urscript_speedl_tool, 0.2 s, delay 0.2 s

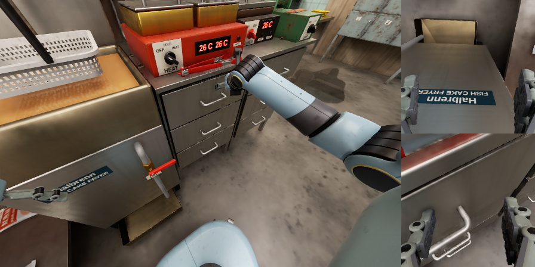R 118 314 540, -5 65 76, 100 0 6, 79. L -382 351 60, 0 100 -1, -83 -1 -55, 104. Camera 445, 0 75 66, 100 0 0

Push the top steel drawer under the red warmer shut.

speedl(in_tool([0.001, -0.001, 0.001, 0.00, 0.00, 0.00]), a=5) # right
rq_move(62) # right
speedl(in_tool([0.000, 0.000, 0.000, 0.00, 0.00, 0.00]), a=5) # left
rq_move(0) # left
